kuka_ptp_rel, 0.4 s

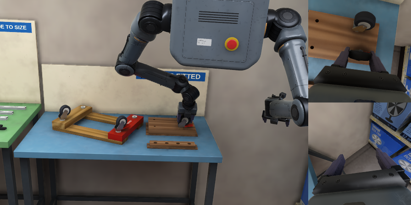R joints -46 14 -3 125 24 -33 -168, 315 -357 159, 71 -28 -65, -34 -94 4, 94. L joints 39 31 -90 101 -33 -73 -51, 396 100 85, 49 11 -86, 17 -98 -2, 59. Torso joints 605. Base. Camera -1250 47 761, 93 13 -34, 15 -99 5

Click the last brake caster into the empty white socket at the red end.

L: PTP_REL {A1 -4.64, A2 0.79, A3 9.21, A4 4.13, A5 -7.34, A6 -3.75, A7 -0.14}
L: GRIP(49.4)
